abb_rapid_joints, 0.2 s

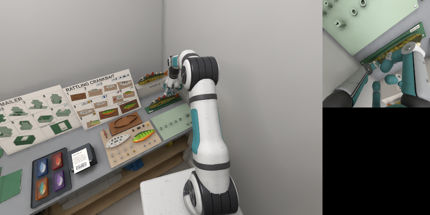R joints 8 46 75 0 59 -23, 704 -88 124, 0 0 -100, 96 27 0, 20, tips 0 0 146, 25 -9 109, 16 22 109, -15 22 108, -26 -8 108. Torso joints 699. Base. Camera 19 167 814, 63 -16 -76, -25 -97 0
MoveAbsJ [7.8,46.3,75.0,-0.1,58.6,-23.4], vmax, fine, tool0;
g_MoveTo 19.9;
Set_thumb [0.0,0.1,146.4];
Set_index [25.2,-8.7,108.5];
Set_middle [15.9,22.0,108.7];
Set_ring [-15.4,21.7,107.9];
Set_little [-25.8,-8.1,108.2];
Set_torso [698.5];
Set_base [0.0,0.0,0.0];

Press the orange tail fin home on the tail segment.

MoveAbsJ [7.8,46.3,75.0,-0.2,58.5,-22.8], vmax, fine, tool0;
g_MoveTo 20.2;
Set_thumb [0.0,-0.7,147.1];
Set_index [25.3,-8.8,108.5];
Set_middle [16.0,22.1,108.6];
Set_ring [-15.5,22.0,108.3];
Set_little [-25.8,-8.1,108.4];
Set_base [0.2,0.0,0.0];
